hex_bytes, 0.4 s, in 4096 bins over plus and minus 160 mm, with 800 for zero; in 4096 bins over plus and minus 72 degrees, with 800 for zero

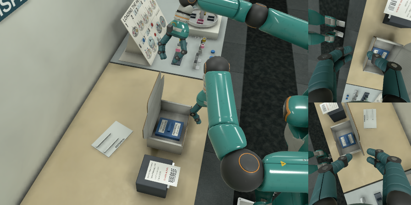R 62 649 819, -27 87 -42, -83 0 55, 34, tips 0 -26 145, 12 25 147, -12 25 147. L 185 717 551, 2 100 -4, -100 3 7, 35, tips 0 26 145, 12 -25 146, -12 -25 147. Base. Camera 925, 0 75 66, 100 0 0

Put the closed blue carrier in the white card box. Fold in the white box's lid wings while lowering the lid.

71B80FA02800800800B8F8008008008008008008008008008519517C18A27F25ABB87800800800800800800800800800800800800
